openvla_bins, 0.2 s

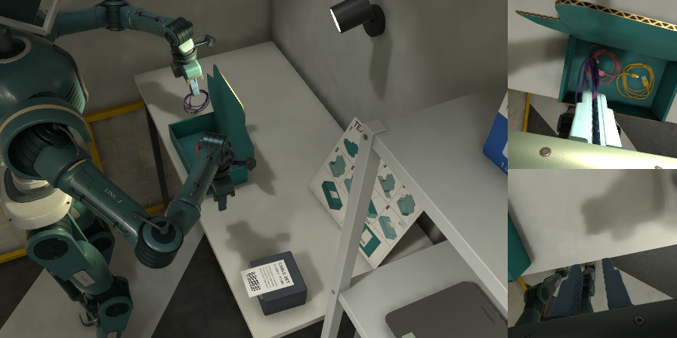R -90 87 1458, 1 67 74, 40 67 -62, 24. L -174 -230 1611, 12 63 77, 40 67 -62, 4. Base. Camera 2072, 0 -68 -73

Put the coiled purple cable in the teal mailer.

128 128 128 128 128 128 56 127 136 139 128 128 128 8 128 128 128
